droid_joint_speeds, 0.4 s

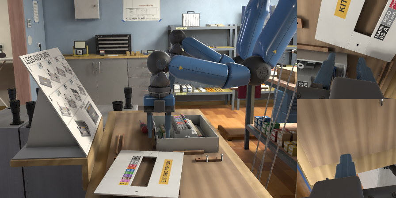R joints 1 6 115 0 -113 -91, 476 -225 153, 14 0 -99, 99 0 14, 0. L joints 8 23 80 0 -102 80, 570 281 90, 1 0 -100, 100 -5 1, 44. Torso joints 794. Base. Camera 645 1302 414, -4 -98 -20, -100 5 -1

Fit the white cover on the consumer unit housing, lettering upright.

[0.00, 0.00, 0.01, 0.00, 0.00, 0.00, 1.00, 0.51, 0.18, -0.38, 0.00, 0.17, -0.70, 0.00, 0.000, 0.000, 0.000, 0.000]
